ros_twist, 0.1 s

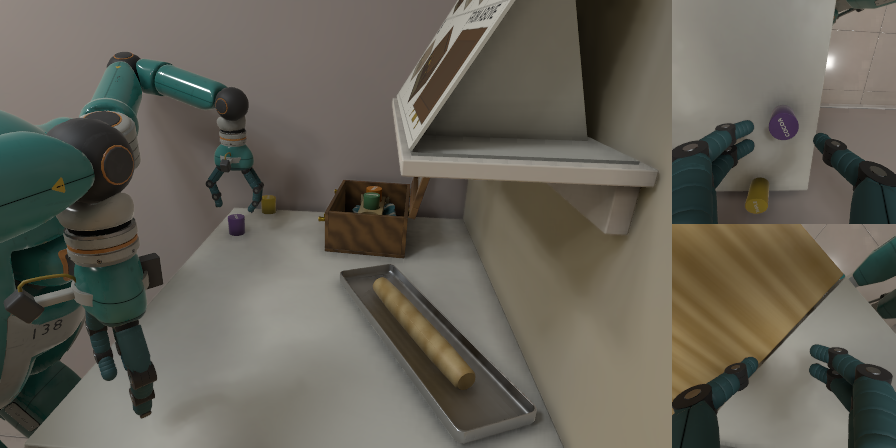R 379 -196 934, 1 0 -100, -76 65 0, 56, tips 0 -37 145, 12 36 147, -12 35 146. L 244 456 899, -5 6 -100, -100 -6 5, 64, tips 0 41 145, 12 -41 147, -12 -40 147. Base. Camera 648 -545 1269, -15 92 -37, 99 16 2

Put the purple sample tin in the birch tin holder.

right_twist: {linear: {x: 0.000, y: 0.000, z: 0.000}, angular: {x: 0.00, y: 0.00, z: 0.00}}
right_gripper: {position: 0.056}
right_thumb: {thumb_x: 0.000, thumb_y: 0.000, thumb_z: 0.000}
right_index: {index_x: 0.000, index_y: 0.000, index_z: 0.000}
right_middle: {middle_x: 0.000, middle_y: 0.000, middle_z: 0.000}
left_twist: {linear: {x: -0.006, y: -0.006, z: -0.105}, angular: {x: 0.00, y: 0.00, z: 0.00}}
left_gripper: {position: 0.043}
left_thumb: {thumb_x: 0.000, thumb_y: -0.035, thumb_z: 0.001}
left_index: {index_x: 0.000, index_y: 0.033, index_z: 0.001}
left_middle: {middle_x: 0.000, middle_y: 0.033, middle_z: 0.001}
cmd_vel: {linear: {x: 0.000, y: 0.000}, angular: {z: 0.00}}
